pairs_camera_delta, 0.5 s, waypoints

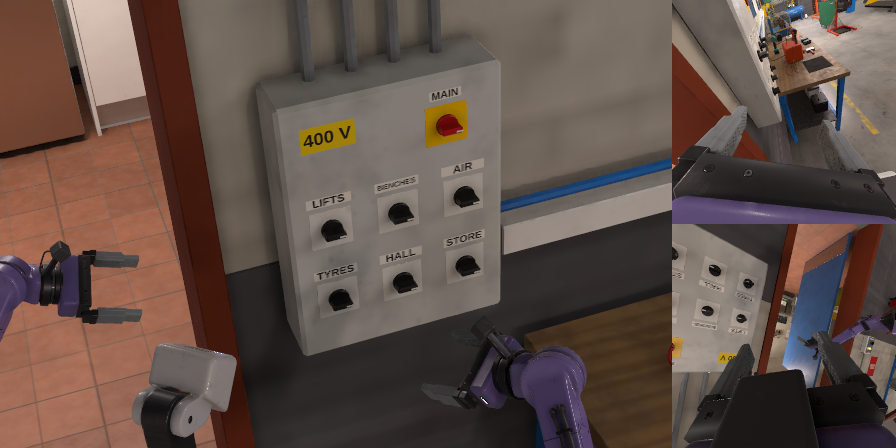R 166 209 1667, -60 0 80, -50 78 -38, 87. L -347 109 1907, 94 5 35, 14 85 -50, 94. Camera 2499, -8 -82 -57

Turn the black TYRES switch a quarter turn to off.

R: position x=+1 y=-12 z=+114 rotation rx=+14.6 ry=+8.1 rz=-9.4 grip=-9
